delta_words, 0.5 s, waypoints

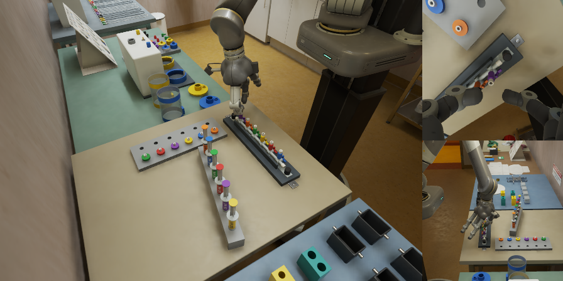R 89 498 666, 18 98 -7, 32 0 95, 28, tips 0 -27 158, 30 120 161, 0 24 160, -30 124 157. Base. Camera 599, -3 70 71, 100 4 0

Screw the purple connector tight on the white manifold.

R down 3 near 1 tipaway 4 tipleft 10 open 1t500500500i500505496m500500500r500500500 B500500500
